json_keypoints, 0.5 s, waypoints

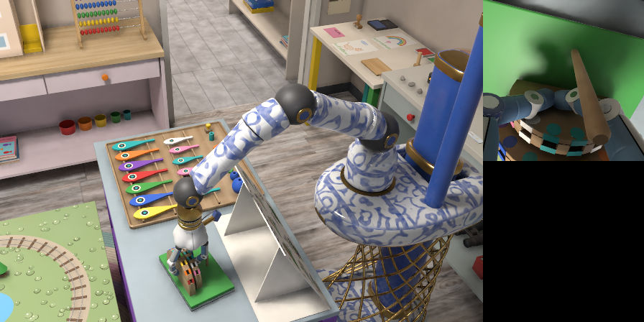R 615 50 57, 1 0 -100, 11 99 0, 32, tips 0 -17 142, 3 -6 143, -44 19 147. Base. Camera 836 960 1140, -29 -73 -62, -94 35 2
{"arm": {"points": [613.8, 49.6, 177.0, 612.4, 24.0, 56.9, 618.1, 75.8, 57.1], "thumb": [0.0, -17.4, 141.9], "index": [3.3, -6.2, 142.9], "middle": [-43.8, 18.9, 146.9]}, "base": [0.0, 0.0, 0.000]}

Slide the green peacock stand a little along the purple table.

{"arm": {"points": [613.0, 47.1, 176.6, 608.5, 0.8, 56.8, 617.9, 92.5, 56.5], "thumb": [0.0, -48.5, 147.2], "index": [42.1, 21.2, 147.5], "middle": [-44.7, 23.9, 146.9]}}
